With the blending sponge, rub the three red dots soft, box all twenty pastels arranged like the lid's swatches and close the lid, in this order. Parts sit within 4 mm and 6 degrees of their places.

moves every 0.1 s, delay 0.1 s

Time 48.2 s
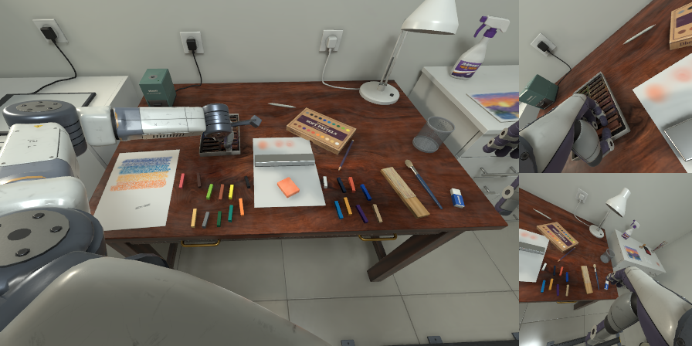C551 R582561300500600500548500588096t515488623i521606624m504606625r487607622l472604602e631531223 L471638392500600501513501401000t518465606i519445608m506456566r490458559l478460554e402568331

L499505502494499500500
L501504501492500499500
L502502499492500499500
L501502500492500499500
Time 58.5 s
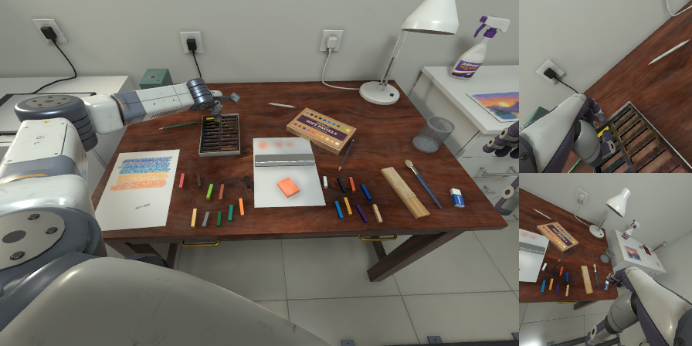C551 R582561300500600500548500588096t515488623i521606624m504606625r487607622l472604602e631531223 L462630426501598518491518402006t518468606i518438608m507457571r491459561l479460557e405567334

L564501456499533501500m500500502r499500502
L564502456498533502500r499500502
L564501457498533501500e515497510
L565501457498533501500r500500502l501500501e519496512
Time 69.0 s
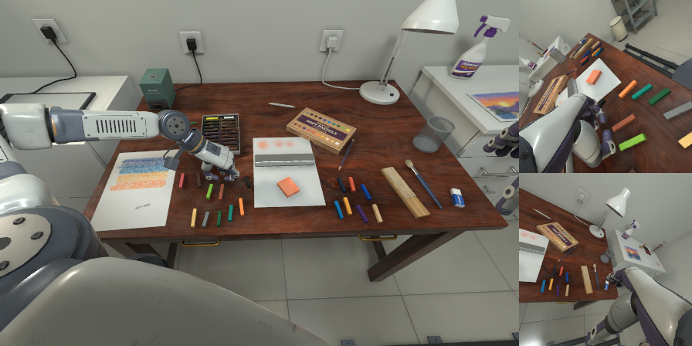C551 R582561300500600500548500588096t515488623i521606624m504606625r487607622l472604602e631531223 L469636355497600500400497503006t518468606i518438608m506457574r490460566l478461560e384555317

hold
L500504494
L499508487
L499511483
L499512484
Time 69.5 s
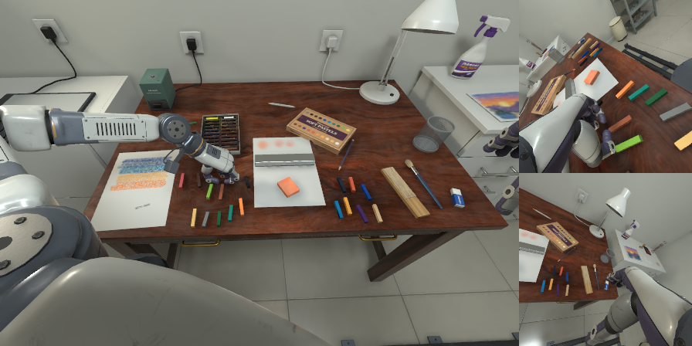C551 R582561300500600500548500588096t515488623i521606624m504606625r487607622l472604602e631531223 L469638352496600500400496503006t518468606i518438608m506457574r490460566l478461560e384556316

L500510489
L500508494
L500504498
hold
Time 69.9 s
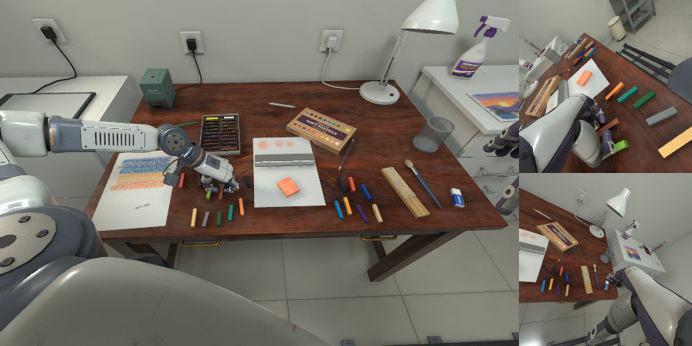C551 R582560300500600500548500588096t515488623i521606624m504606625r487607622l472604602e631531223 L469642347496600500400496503006t518468606i518438608m506457574r490460566l478461560e383556316

hold
hold
Lt499495500i500505500
hold
hold
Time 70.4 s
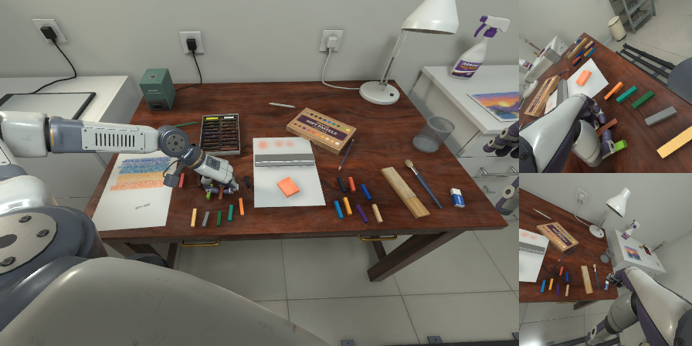C551 R582561300500600500548500588096t515488623i521606624m504606625r487607622l472604602e631531223 L469643347496600500400496503003t518466606i518440608m506457574r490460566l478461560e383556316

Lt500498500i500505500
Li500505500
Lt500503500i500501500
Lt501500498i501502498m500500499r500500499l501500498
L500501500t501499498m500500497r500500497l501500497
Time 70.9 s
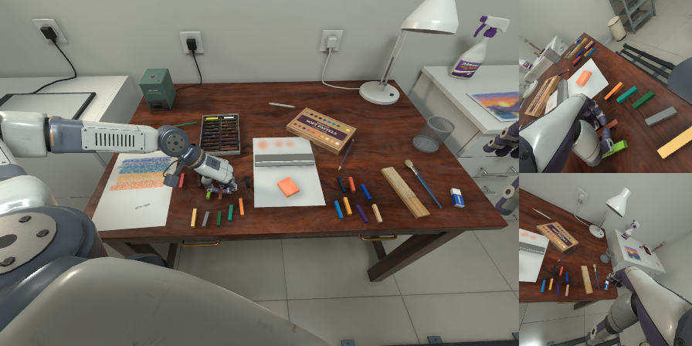C551 R582561300500600500548500588096t515488623i521606624m504606625r487607622l472604602e631531223 L469642347496600500400496503000t517465607i519444608m506457574r490460566l478461560e383556316

L500496500t501497499i501503499
L500486500i500503499m500500497r500500497l500500497
L500475507500493500500t500497499m501500497r500500497
L501468519500481500500m501500497l500500498
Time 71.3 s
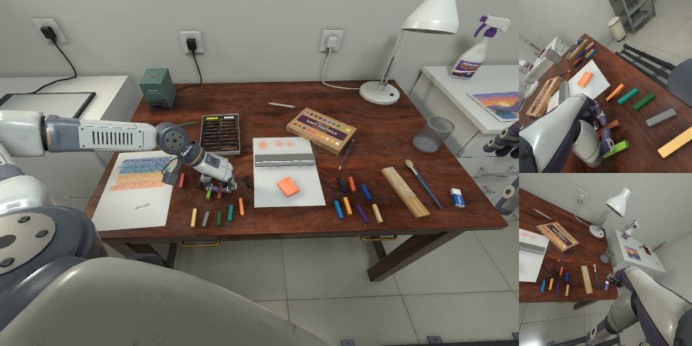C551 R582561300500600500548500588096t515488623i521606624m504606625r487607622l472604602e631531223 L469639347496600500400496502000t518465606i519445608m506457571r490460562l479461556e383556315

L501471530501470500500m500500497r500499498l500499498
L501483538501462499500
L501493540501459499500m500499498
L502498542500457499500r499499499e509500514
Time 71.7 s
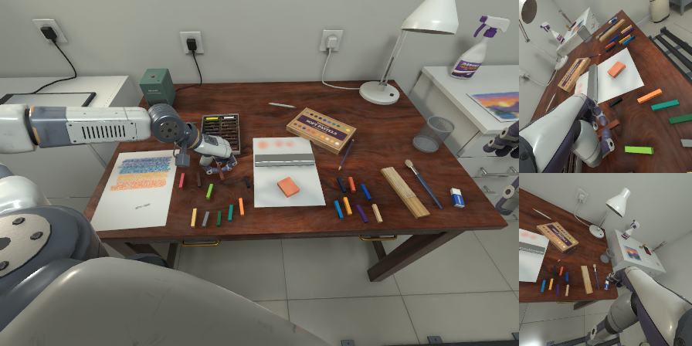C551 R582560300500600500548500588096t515488623i521606624m504606625r487607622l472604602e631531223 L469630360497600500408497460000t518465606i519445608m506457567r490459560l479460554e381554313

L502500542501457499500e514501518
L502500544501456499500
L501501543501456500500
L501501543501457500500
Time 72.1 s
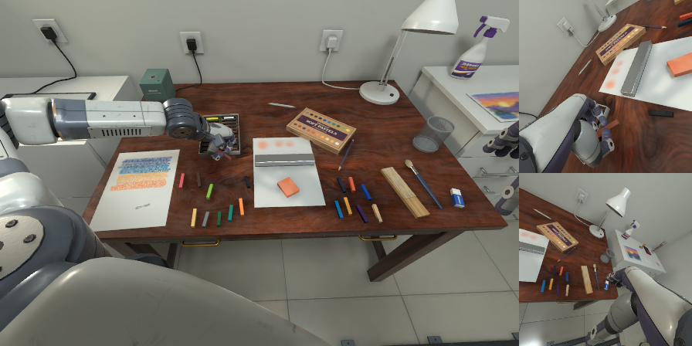C551 R582561300500600500548500588096t515488623i521606624m504606625r487607622l472604602e631531223 L470630377499600499447498415000t518465606i519445608m507456566r490459559l478460554e386555319

L501504540501459500500
L501508535501463500500
L501512529501470500500e528507522
L501517519501480500500
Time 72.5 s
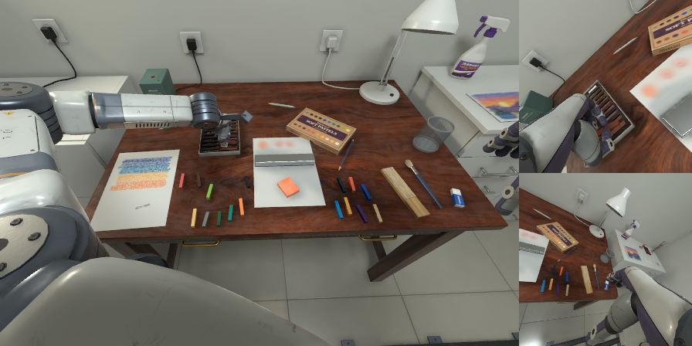C551 R582561300500600500548500588096t515488623i521606624m504606625r487607622l472604602e631531223 L470631392500600499498500400000t518465606i519445608m507456566r490459559l478460554e397558329

L500517510501489501500
L500513503
L500506501
L500502500500500500500
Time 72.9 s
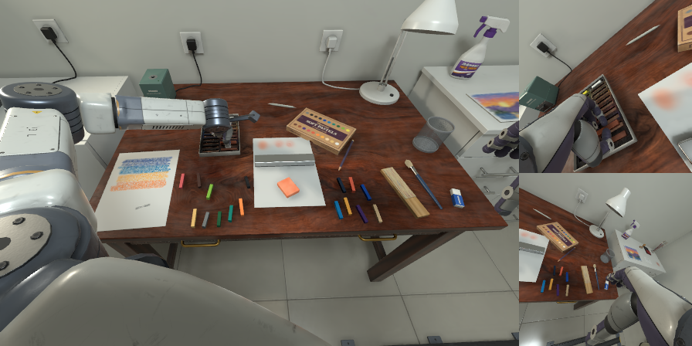C551 R582561300500600500548500588096t515488623i521606624m504606625r487607622l472604602e631531223 L470637396500600500512500401000t518465606i519445608m507456566r490459559l478460554e403561334

hold
hold
L500503501497501500500
L500506502495503499500
L501507503495502499500
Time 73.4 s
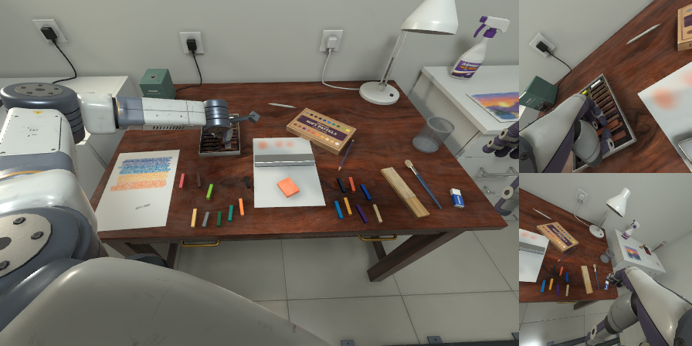C551 R582561300500600500548500588096t515488623i521606624m504606625r487607622l472604602e631531223 L470638396500600498511498401000t518465606i519445608m507456566r490459559l478460554e404561334

L500505502
L501503499
L501502498
L501502499
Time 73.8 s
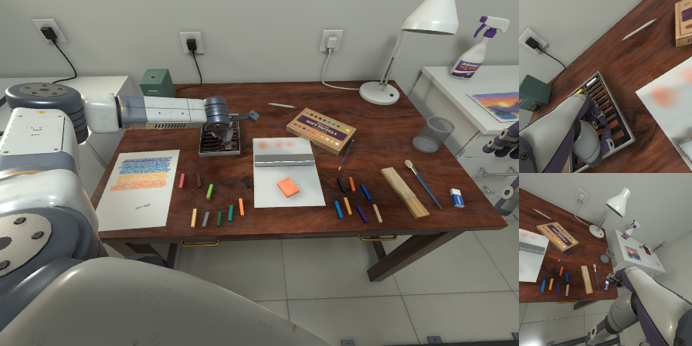C551 R582561300500600500548500588096t515488623i521606624m504606625r487607622l472604602e631531223 L470640397500600495510495401000t518465606i519445608m507456566r490459559l478460554e405562334

L501502502
L499501501
L497501500
L498500499
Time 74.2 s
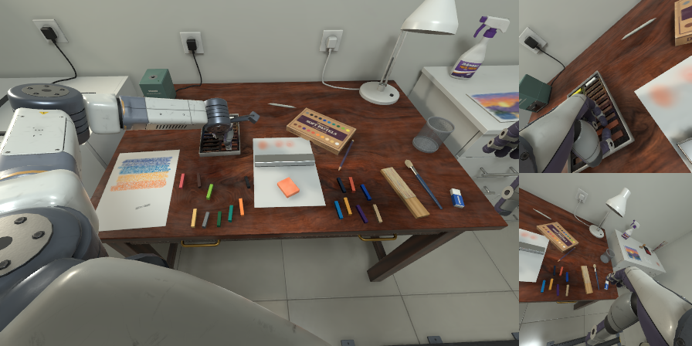C551 R582561300500600500548500588096t515488623i521606624m504606625r487607622l472604602e631531223 L470641397500600495510494401000t518465606i519445608m507456566r490459559l478460554e405562335

L500500499
L501500500
hold
hold
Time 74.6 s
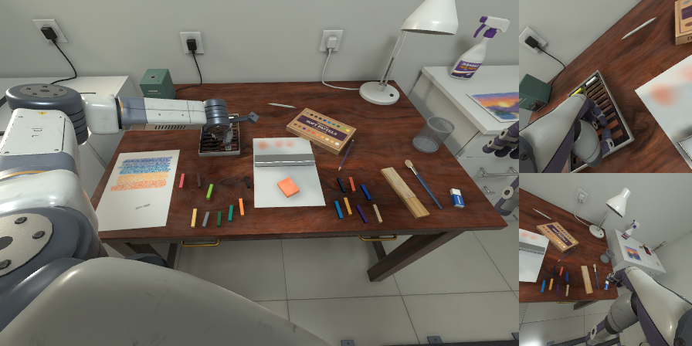C551 R582561300500600500548500588096t515488623i521606624m504606625r487607622l472604602e631531223 L470641396500600495510495401000t518465606i519445608m507456566r490459559l478460554e405562334

hold
L500499500t500498499i500502499
L500498500t499500500i500501500
Lt500502500i500498500
L500497500t500505500i499495500
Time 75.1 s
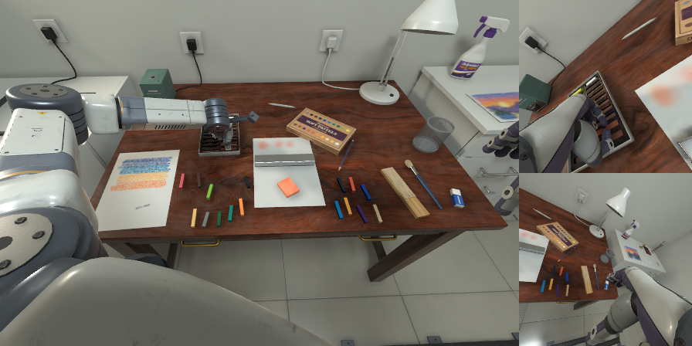C551 R582561300500600500548500588096t515488623i521606624m504606625r487607622l472604602e631531223 L470640397500600495510495401000t517465606i519445608m507456566r490459559l478460554e405562334

L501490499500501500500t500504500i499493500m500500501r500500501l500500501
L505481498500503500500t500501500m500500502r500501503l500501502
L523476491501511500500i500498500m500500505r500501505l501502503
L543478483502520499500m500500506l501501503e508494506
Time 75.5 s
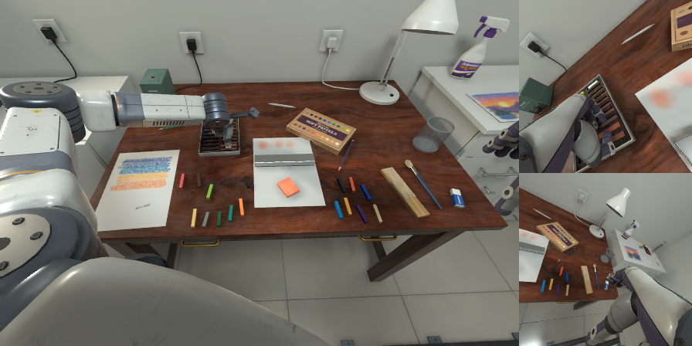C551 R582561300500600500548500588096t515488623i521606624m504606625r487607622l472604602e631531223 L472635396500600495507495400007t517469606i518438608m507456568r490459561l478460555e404561334

L559486477502527498500t500499500m499501505l501501502e515496510
L564495475502531498500r500500502l500500502e522499513
L567500474502533498500m500500502
L567501474502532498500m500500501
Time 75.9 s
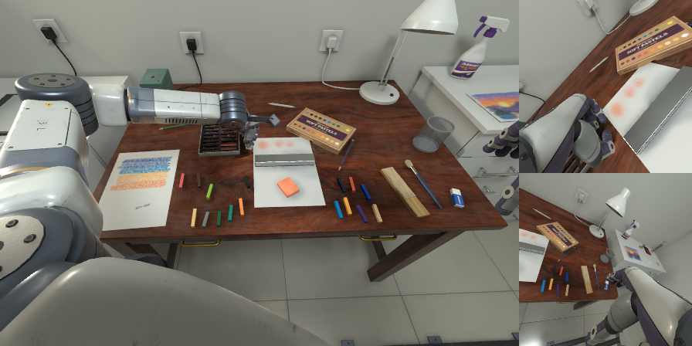C551 R582561300500600500548500588096t515488623i521606624m504606625r487607622l472604602e631531223 L495630387501600498468498405005t517468606i518438608m506457573r490460565l479461559e409559338

L567501473502532498500
L568501473502533498500e539501515
L567500474502532498500e542499514
L566500475502532498500e544499512
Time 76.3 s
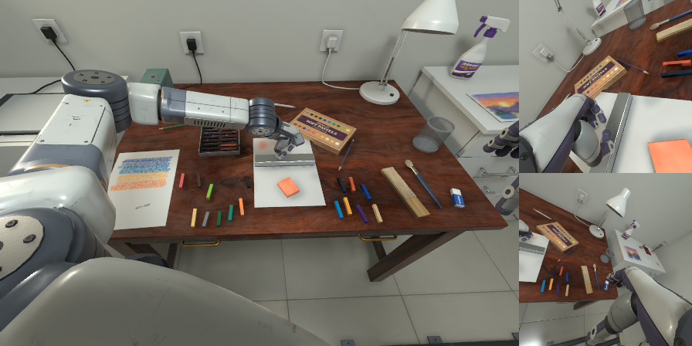C551 R582561300500600500548500588096t515488623i521606624m504606625r487607622l472604602e631531223 L522631376502600500430501429005t517468606i518438608m506457574r490460566l478461559e423561343

L565501474502532497500e547500510
L563501475502531497500
L556503479502527498500
L547507482502522498500
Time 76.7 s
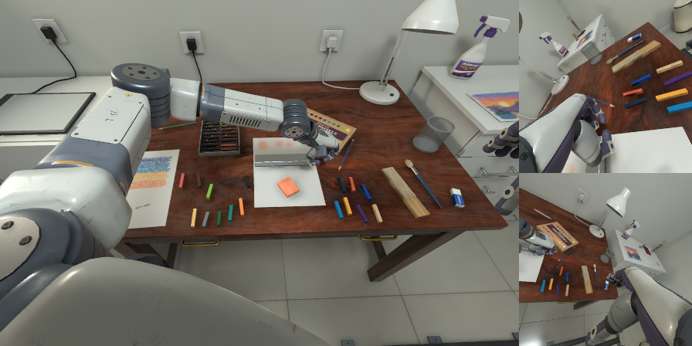C551 R582561300500600500548500588096t515488623i521606624m504606625r487607622l472604602e631531223 L548631366505600501406505465005t517468606i518438608m506457574r490460566l478461559e442560348

L532512487502516499500
L519514492501510499500
L508511498
L502507499
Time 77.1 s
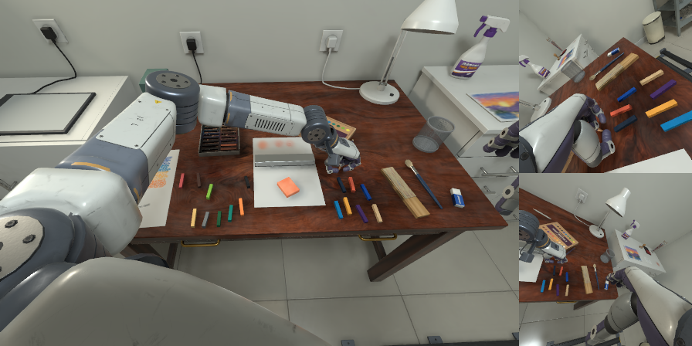C551 R582561300500600500548500588096t515488623i521606624m504606625r487607622l472604602e631531223 L561636361506600501401507485005t517468606i518438608m506457574r490460566l478461559e456565347

hold
L499501500
hold
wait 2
L501504494500501500500
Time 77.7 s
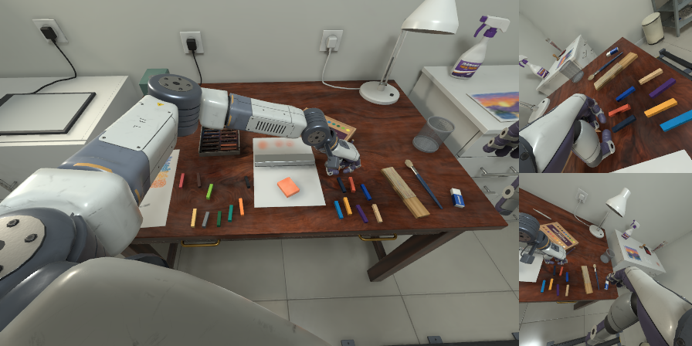C551 R582561300500600500548500588096t515488623i521606624m504606625r487607622l472604602e631531223 L561637361507600501401507485005t517468606i518438608m506457574r490460566l478461559e456565347

L502508488e504499500
L503511483500501500500e503503499
L503511484e503504499
L502511488
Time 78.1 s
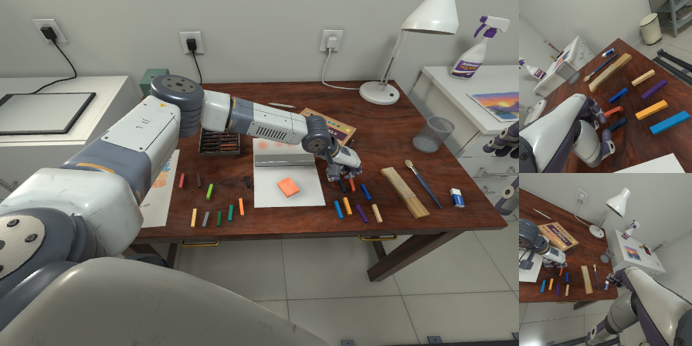C551 R582561300500600500548500588096t515488623i521606624m504606625r487607622l472604602e631531223 L561640357507600501401507486005t517468606i518438608m506457574r490460566l478461559e457566347

L501508494
L500504498
hold
hold
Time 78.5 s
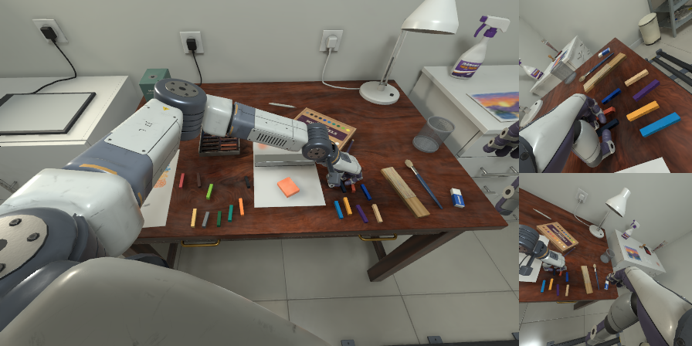C551 R582561300500600500548500588096t515488623i521606624m504606625r487607622l472604602e631531223 L562643354507600501401507486005t517468606i518438608m506457574r490460566l478461559e458567347

Lt500495500i500505500
hold
Li500505500
Li501505500
Lt500503500i500501499
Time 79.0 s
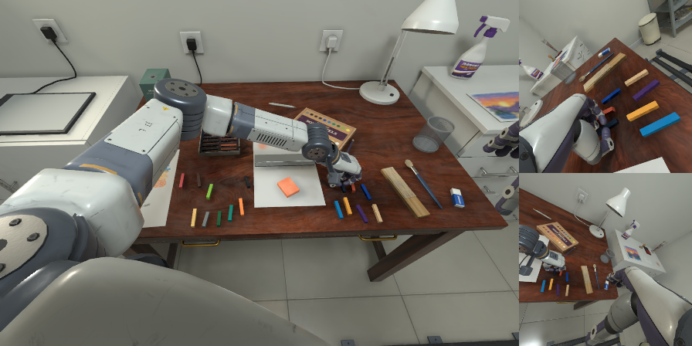C551 R582561300500600500548500588096t515488623i521606624m504606625r487607622l472604602e631531223 L562643354507600501401507486000t517463606i518443609m506457574r490460566l478461559e458567347

Lt501500498i501503497m500500498r500500499l501499499
L500499500i500502498m500500497r500500497l501499498
L500490500t500497499i500503499m500500497l501500497
L497479502500499500500m500500497r500500497l500500497
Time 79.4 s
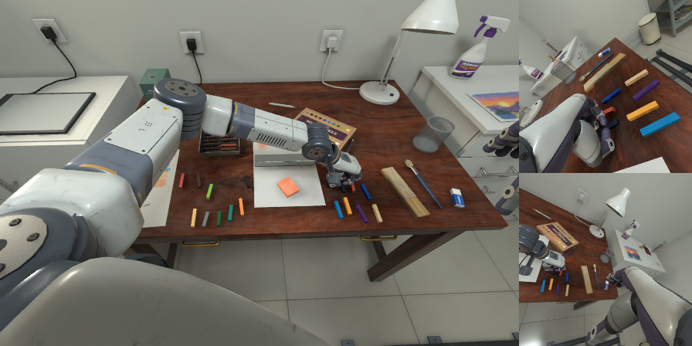C551 R582561300500600500548500588096t515488623i521606624m504606625r487607622l472604602e631531223 L562642354507600501401507486000t518465606i519444607m506457572r490460564l479460558e458567347

L480470509500492500500m500500497r500500497
L461467517499484501500i500503499m500500497l500499498
L442477527499477501500m500500497r500499498e445487499
L433491531499473501500m500499498l500499499e441494494
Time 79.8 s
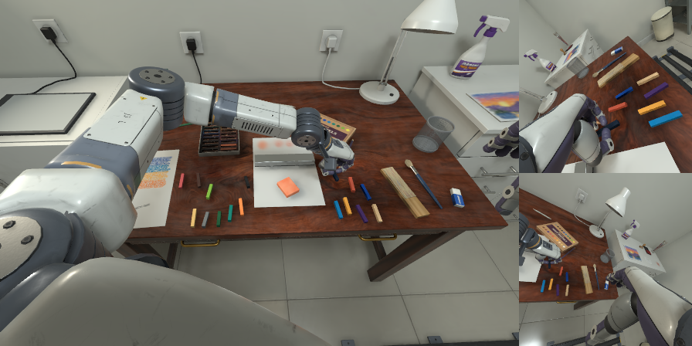C551 R582561300500600500548500588096t515488623i521606624m504606625r487607622l472604602e631531223 L551631359506600502404506472000t517465606i519445608m506457568r490460561l478460555e448562348

L428499533499470501500e440499489
L428500533498470501500e444499486
L428500534498470501500e448499483
L428501533499470501500e454497482
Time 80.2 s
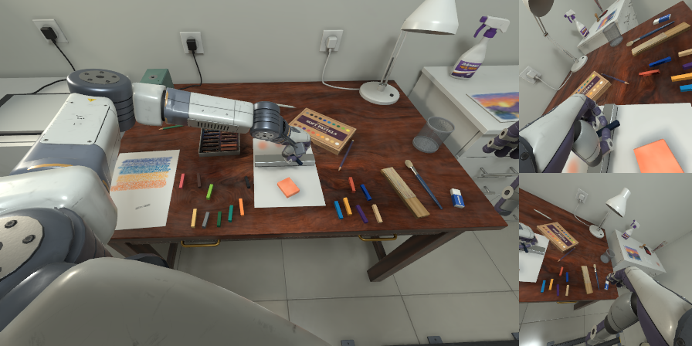C551 R582561300500600500548500588096t515488623i521606624m504606625r487607622l472604602e631531223 L523630372505600502424505436000t517465607i519445608m506456567r490459560l478459554e425561344

L428500533499470502500e459497481
L428500533499471502500e464496481
L428500534499470501500e468496481
L429501533499471501500e472495482
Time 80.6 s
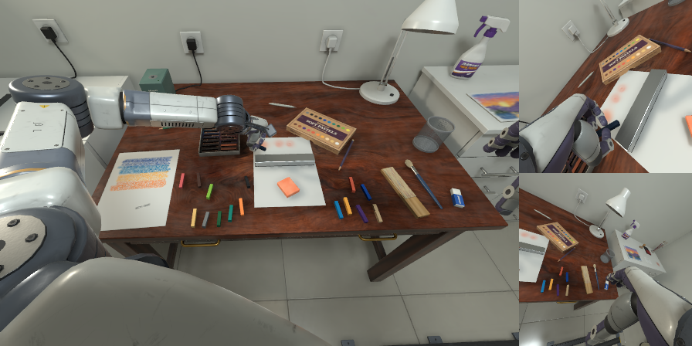C551 R582561300500600500548500588096t515488623i521606624m504606625r487607622l472604602e631531223 L490630387502600502461503408000t517465607i519445608m506456567r490459560l478459554e404559334

L429501533498471501500e478494485
L433501532499472501500
L441504528499475501500
L450509523499479502500
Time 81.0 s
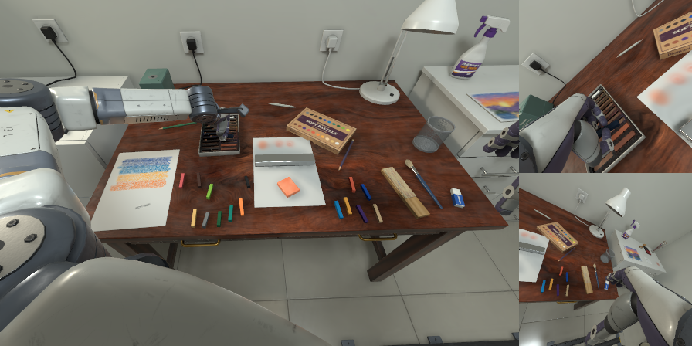C551 R582561300500600500548500588096t515488623i521606624m504606625r487607622l472604602e631531223 L463630400501600501499501400000t517465607i519445608m506456567r490459560l478459554e396557329

L467515515499486501500
L483518508500493501500
L494515503
L498508501
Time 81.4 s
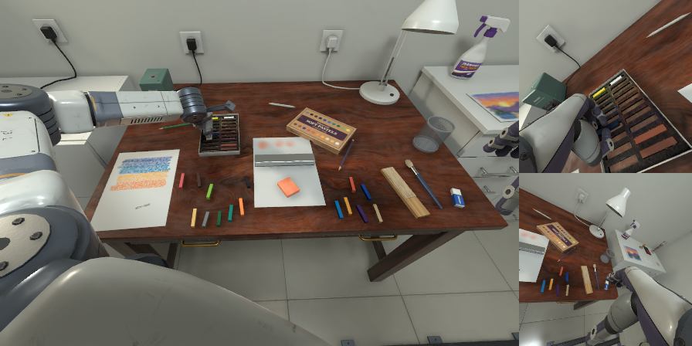C551 R582561300500600500548500588096t515488623i521606624m504606625r487607622l472604602e631531223 L453636404500600500512500401000t517465607i519445608m506456567r490459560l478459554e396559328

L500503500
hold
hold
L500503501504500500500
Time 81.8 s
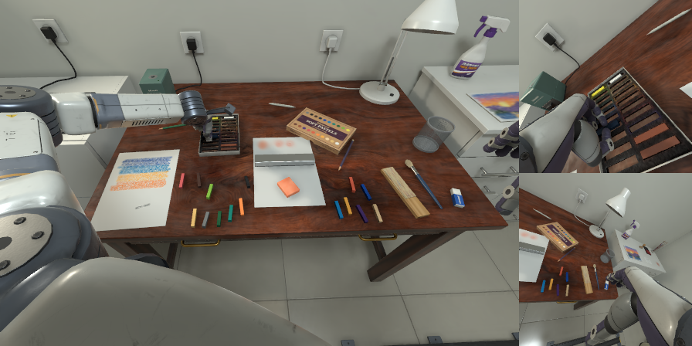C551 R582561300500600500548500588096t515488623i521606624m504606625r487607622l472604602e631531223 L453637404500600500512500401000t517465607i519445608m506456567r490459560l478459554e396559329

L500506501506502501500
L500507501505502501500
L500505501
L501504500
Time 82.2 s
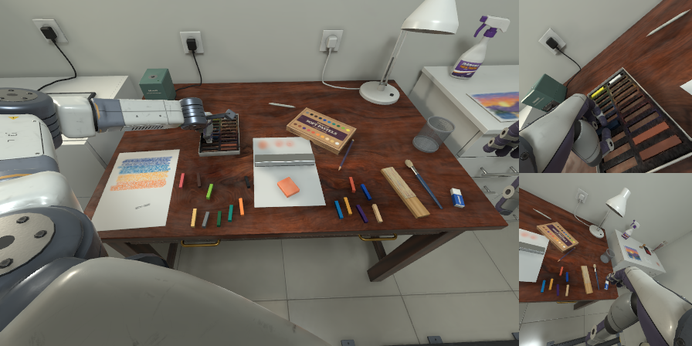C551 R582561300500600500548500588096t515488623i521606624m504606625r487607622l472604602e631531223 L453639405499600506510506401000t517465607i519445608m506456567r490459560l478459554e396560328

L501502498
L502501499i501504498r500499499
L500501501
L499501502
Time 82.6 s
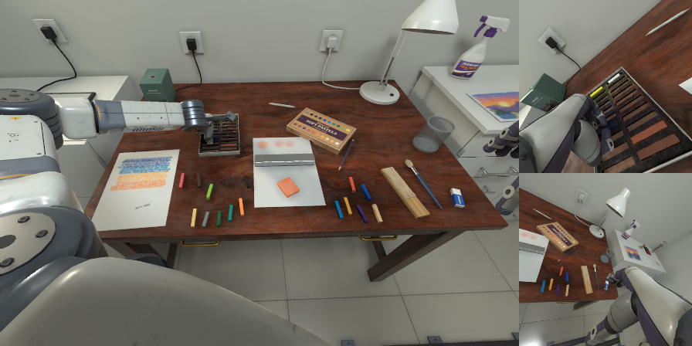C551 R582561300500600500548500588096t515488623i521606624m504606625r487607622l472604602e631531223 L453640405499600506510506401000t517465607i519445608m506456567r490459559l478459554e396561329

L497501500
L499501499
hold
hold
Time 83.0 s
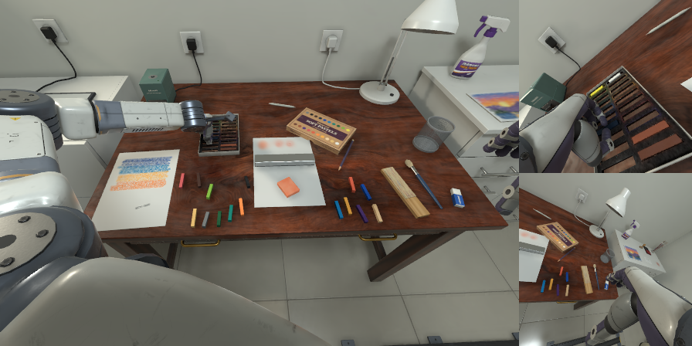C551 R582561300500600500548500588096t515488623i521606624m504606625r487607622l472604602e631531223 L453640405499600506510506401000t517465607i519445608m506456567r490458559l478459554e396561328

hold
L501499500t500498499i500502499
Lt501500500i500501500
L500498500t500502500i500498500
L500497500t500505500i500495500
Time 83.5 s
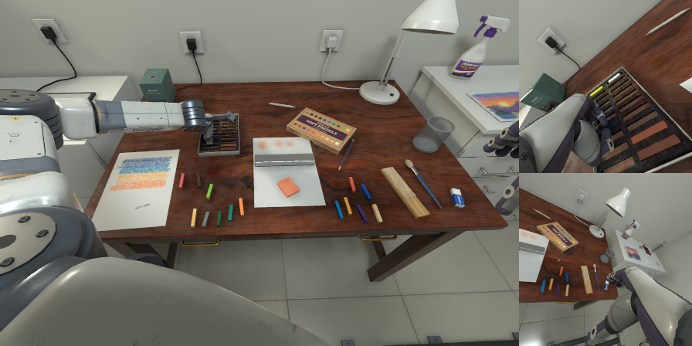C551 R582561300500600500548500588096t515488623i521606624m504606625r487607622l472604602e631531223 L453640405499600506510506401000t517465607i519445608m506456567r490458559l478459554e396561329

L499489499500501500500t500504500i500493500m500500501r500500501l500500501
L498481496500505500500t500501500i499495500m500501504r500501503l500501502
L492477484500519500500m500501505r500501505l501501504
L487480472500533500500m500500505r500501505
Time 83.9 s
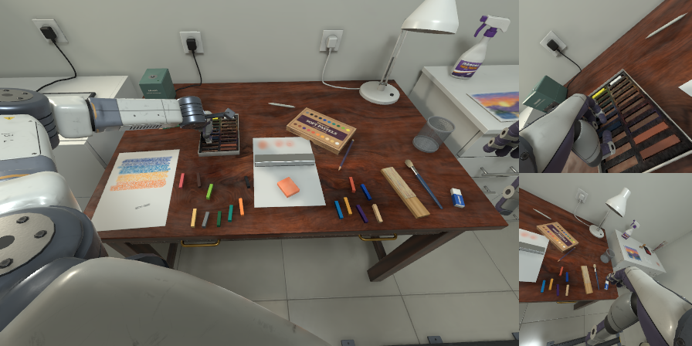C551 R582561300500600500548500588096t515488623i521606624m504606625r487607622l472604602e631531223 L453636404499600506508506400007t518469607i519439608m506456568r490459560l478460555e394559327

L484486468499538500500m500500504r500501503l501501503
L486494470499536500500r500500502l500500502
L488499473499534500500r500500501
L489501475499531500500l500500501
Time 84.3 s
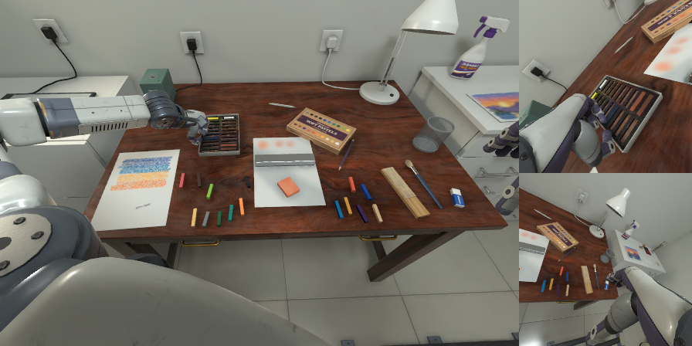C551 R582560300500600500548500588096t515488623i521606624m504606625r487607622l472604602e631531223 L448630393501600505462505408006t518468607i518438608m506457573r490460565l479461559e382554314

L489501476500529500500
L489501477500527500500
L489501477500529500500
L489501475499531500500
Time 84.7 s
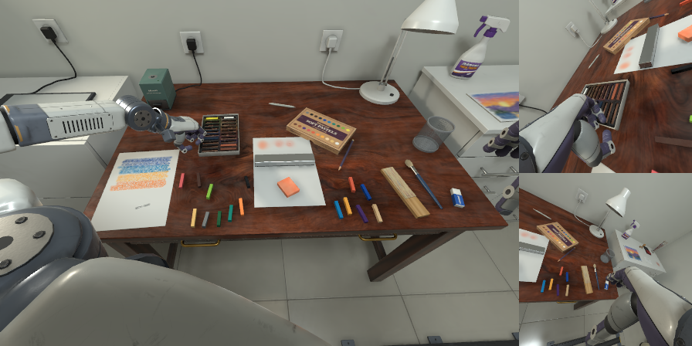C551 R582561300500600500548500588096t515488623i521606624m504606625r487607622l472604602e631531223 L443631383502600504428504430006t518468607i518438608m506457574r490460566l479461560e377552306

L489502474499532500500
L489504473499533500500
L489506474499532500500
L491510479500526500500
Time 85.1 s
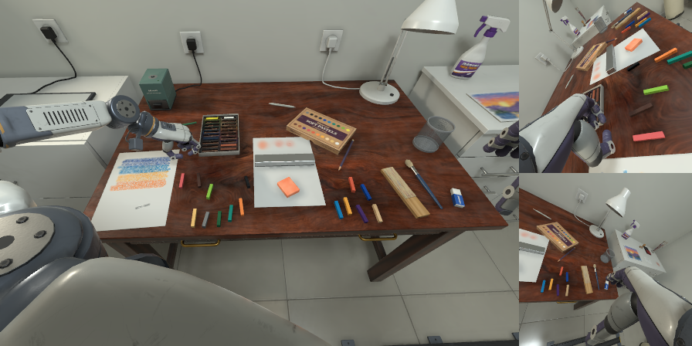C551 R582561300500600500548500588096t515488623i521606624m504606625r487607622l472604602e631531223 L438631373503600502406504467006t518468607i518438608m506457574r490460566l479461560e375551303

L494513486500518500500
L497512493500510500500
L499508498
hold
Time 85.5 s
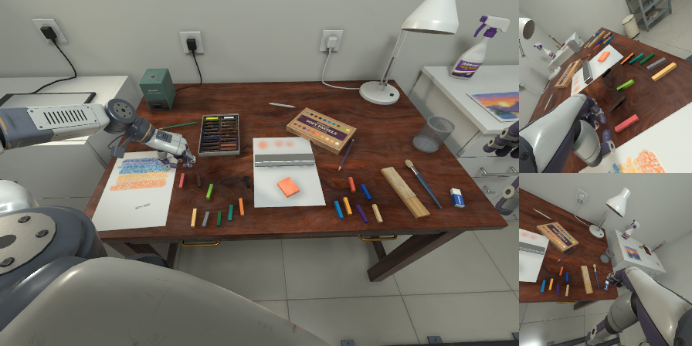C551 R582561300500600500548500588096t515488623i521606624m504606625r487607622l472604602e631531223 L436636366504600501400504494006t518468607i518438608m506457574r490460566l479461560e376552304

hold
hold
L501504493
L501508486500499500500
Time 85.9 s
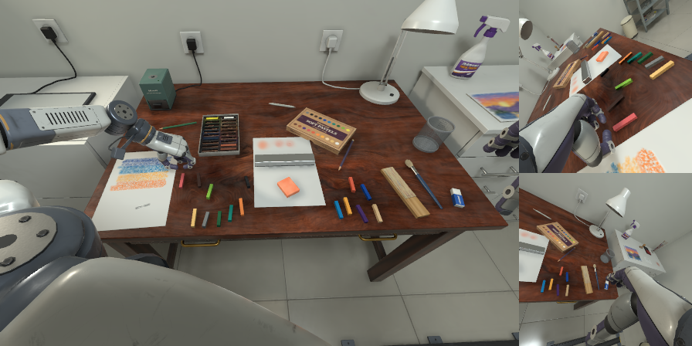C551 R582561300500600500548500588096t515488623i521606624m504606625r487607622l472604602e631531223 L436637366504600501400504494006t518468607i518438608m506457574r490460566l479461560e376552305

L501511481
L501512482
L501511487
L500508494
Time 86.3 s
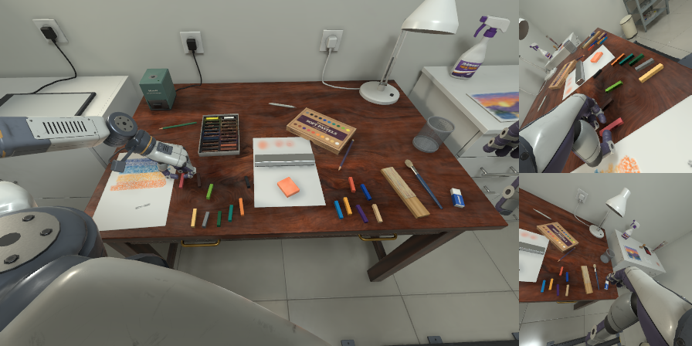C551 R582560300500600500548500588096t515488623i521606624m504606625r487607622l472604602e631531223 L436642359504600501400504493006t518468607i518438608m506457574r490460566l479461560e374551302

L500504497
hold
L500500500
hold
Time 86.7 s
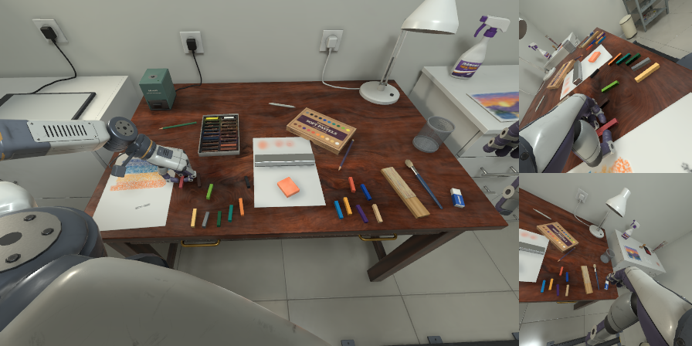C551 R582561300500600500548500588096t515488623i521606624m504606625r487607622l472604602e631531223 L436643358504600501400504493006t518468607i518438608m506457574r490460566l479461560e374551302

hold
Lt500495500i501505500
hold
Li500505500
Li500505500
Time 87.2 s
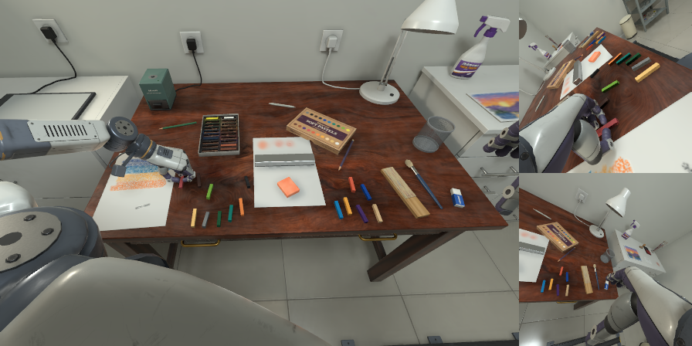C551 R582561300500600500548500588096t515488623i521606624m504606625r487607622l472604602e631531223 L436643358504600501400504493000t518464607i519442608m506457574r490460566l479461560e374551302

Lt500503499i500501499
Lt500500498i500503498m500500498r500500498l500500498
L500496500m500500497r500500497
L500487500t500498499i500503499m500500497l501500497
L505476506500494500500t500497499m500500497r500500497
